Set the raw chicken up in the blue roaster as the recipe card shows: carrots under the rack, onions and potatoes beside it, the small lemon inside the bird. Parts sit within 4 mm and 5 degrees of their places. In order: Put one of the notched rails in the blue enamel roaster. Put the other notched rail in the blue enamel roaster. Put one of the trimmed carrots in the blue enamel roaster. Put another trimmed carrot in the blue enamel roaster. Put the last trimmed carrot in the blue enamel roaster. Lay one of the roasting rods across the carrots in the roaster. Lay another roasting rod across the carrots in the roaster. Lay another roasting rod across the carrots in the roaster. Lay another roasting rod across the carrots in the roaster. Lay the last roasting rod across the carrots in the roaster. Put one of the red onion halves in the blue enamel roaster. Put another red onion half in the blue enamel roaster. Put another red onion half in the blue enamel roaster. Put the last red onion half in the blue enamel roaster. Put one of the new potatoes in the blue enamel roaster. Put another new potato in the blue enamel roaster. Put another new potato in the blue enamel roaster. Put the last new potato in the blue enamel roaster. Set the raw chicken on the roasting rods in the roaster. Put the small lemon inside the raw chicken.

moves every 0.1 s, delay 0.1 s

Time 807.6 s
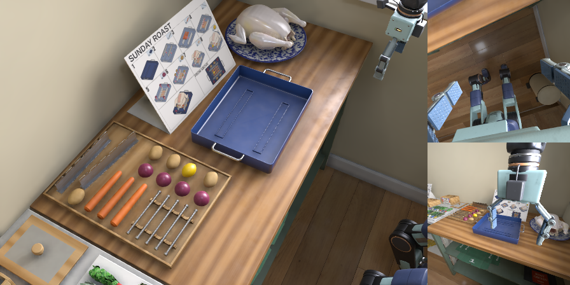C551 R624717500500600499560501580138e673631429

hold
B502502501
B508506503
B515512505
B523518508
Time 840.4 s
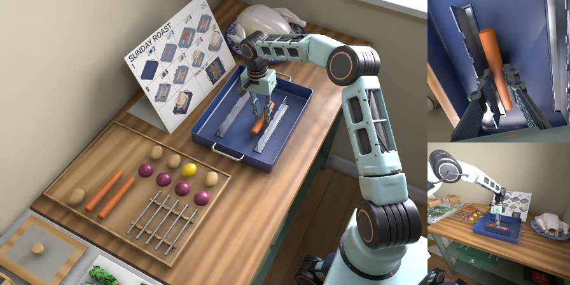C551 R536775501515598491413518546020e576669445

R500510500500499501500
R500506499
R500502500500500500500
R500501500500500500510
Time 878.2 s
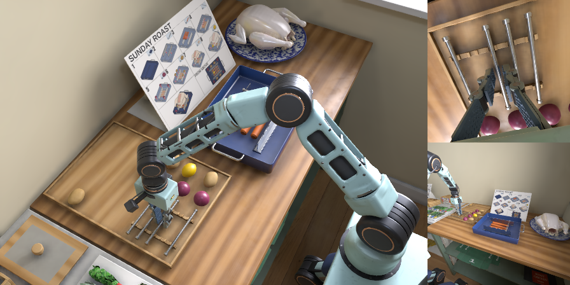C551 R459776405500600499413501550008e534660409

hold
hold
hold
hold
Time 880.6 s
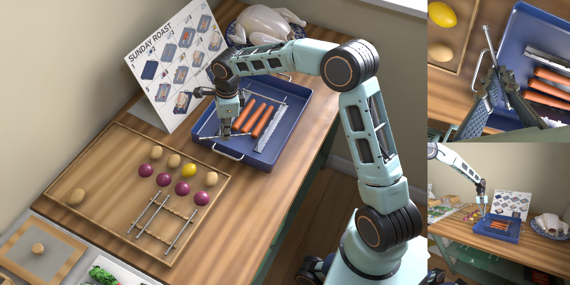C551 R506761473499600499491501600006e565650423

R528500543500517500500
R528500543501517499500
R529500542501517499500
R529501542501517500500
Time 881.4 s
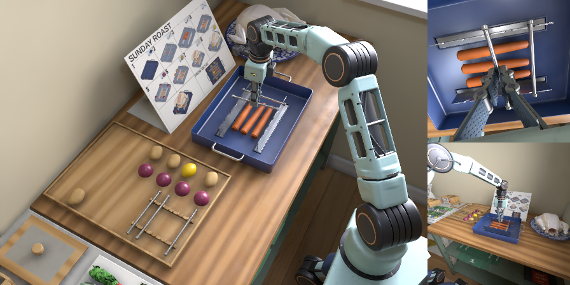C551 R532763512500600499543501590006e571664440

R504506506501503500500
hold
hold
R500499500
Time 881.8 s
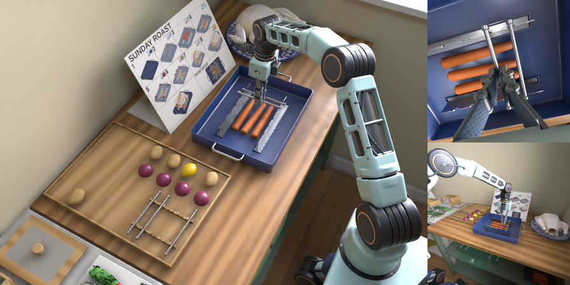C551 R534765514499600499547501588006e571665441

R500501500
R500506500
R500511499
R500512499
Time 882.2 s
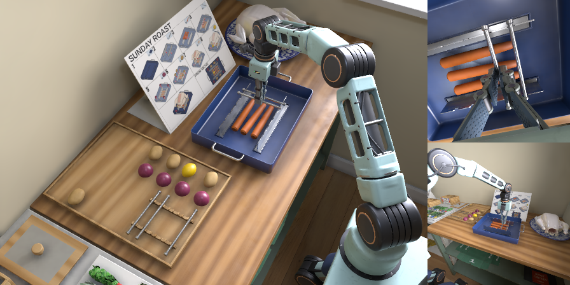C551 R534767514500600499547501588006e571666441

R500509500
hold
R500501500500500500510
hold
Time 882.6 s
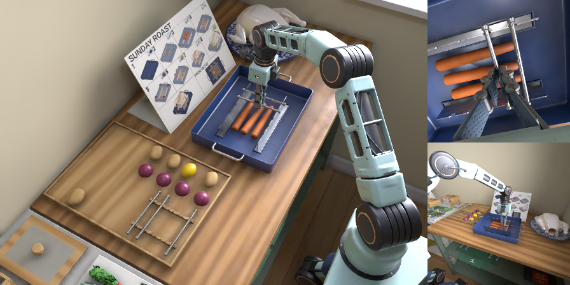C551 R534770514500600499547501588006e571667442

hold
hold
hold
hold
R499487498500499500500
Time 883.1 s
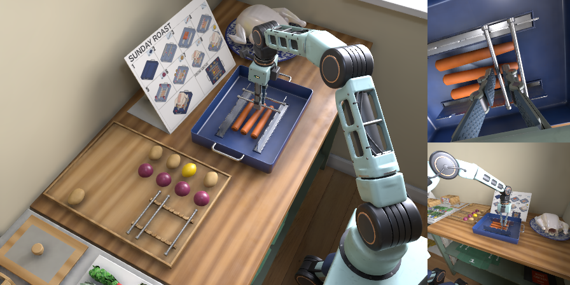C551 R534770514500600500547501588016e571667442

R495475494500497500500
R485475480500492500500
R474481467500486500500
R468488459500483500500
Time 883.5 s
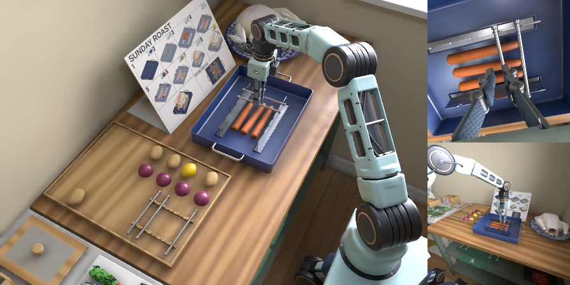C551 R529761508499600500539501592016e570659436

R468494458500483500500
R467498458499483499500e494488485
R466499458499482499500e493491487
R468500458499483500500
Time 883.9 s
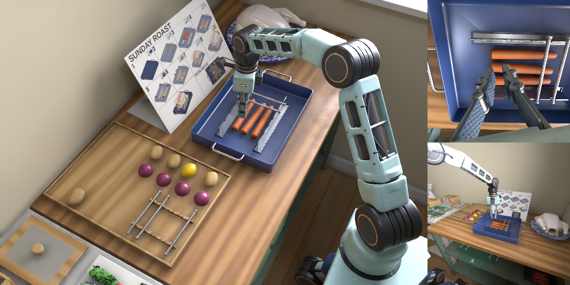C551 R515759490500600500513500599016e567653428

R468500457499483500500
R467500457500482500500
R467500458500482500500
R467500458499482500500
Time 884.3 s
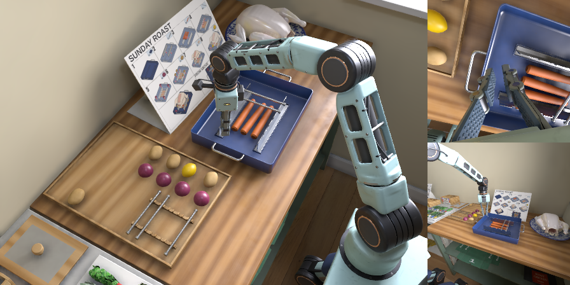C551 R502759473500600500490500599016e563650423

R467500458499483500500
R468500458500483501500
R467500457500482501500
R468500458499483500500
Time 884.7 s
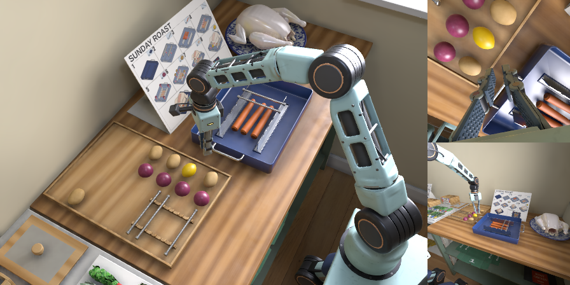C551 R486759452500600500460500592016e556649417

R468500458499483500500
R467500458500482500500
R467500458500482500503
R467501458499483500500
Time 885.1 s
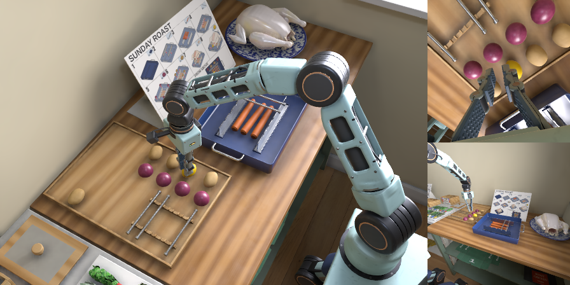C551 R473759436501600500439501579016e549651414

R468501458499483501500
R468503458500482501500e479513493
R470506461500484500500
R478510472500489500500
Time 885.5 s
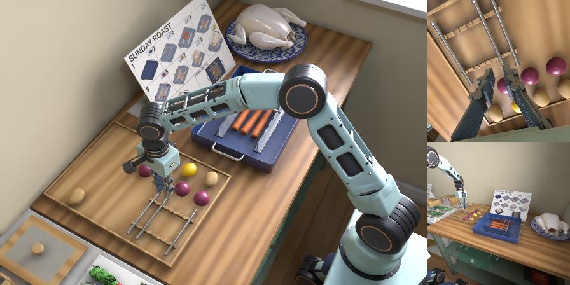C551 R457760415501600499418501558019e537658409

R487511484500493501500
R495506493
hold
R500500500
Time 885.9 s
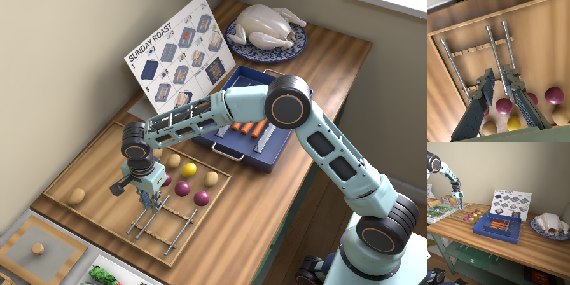C551 R452763408501600500414501550019e534660408

hold
R500502500
R500509500
R500517500
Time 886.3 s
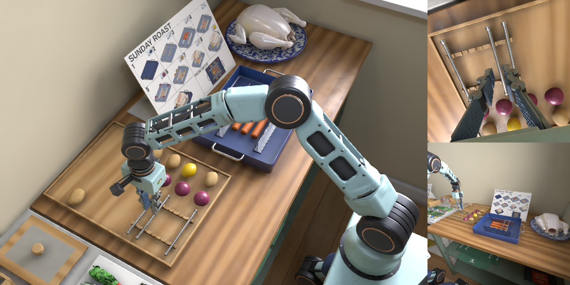C551 R452764408500600499414500550019e533661409

R500523500500499500500
R500524500
R500519501
R500512501
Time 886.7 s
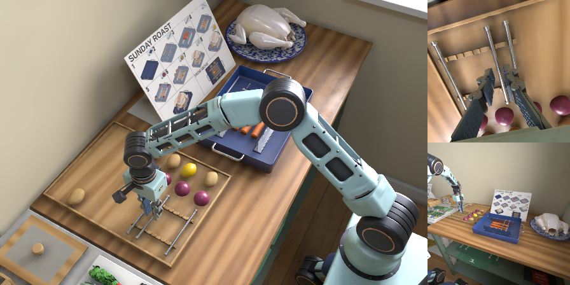C551 R452774408500600499413501550019e531665410

hold
hold
R500500500
R500500500500500500481
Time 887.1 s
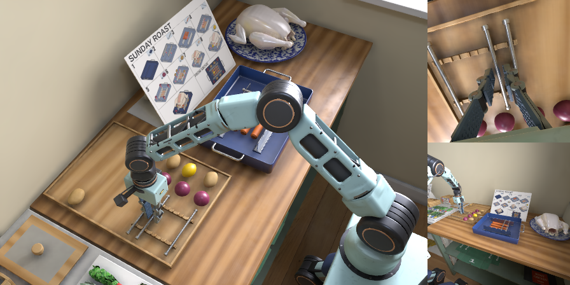C551 R452776409500600499413500550019e530665410

hold
hold
hold
hold
